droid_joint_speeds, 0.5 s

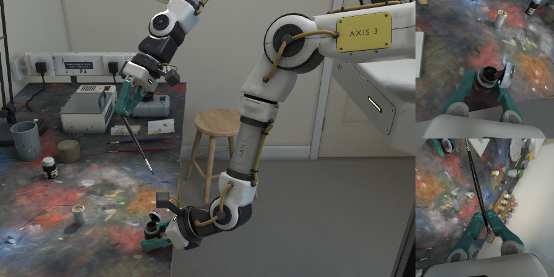R joints 23 61 38 85 20 14 0, 622 -47 248, 47 53 -71, 29 67 69, 4. L joints -29 94 -23 83 -2 -51 -153, 560 87 19, 80 -25 -55, -30 -95 0, 31. Torso joints 793. Camera 461 707 596, -2 -87 -48, -100 2 1

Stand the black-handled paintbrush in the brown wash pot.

[-0.05, 0.22, 0.29, 0.01, -0.67, -0.27, -0.94, 1.00, 0.00, 0.00, 0.00, 0.00, 0.00, 0.00, 0.00, 0.65, 0.000]
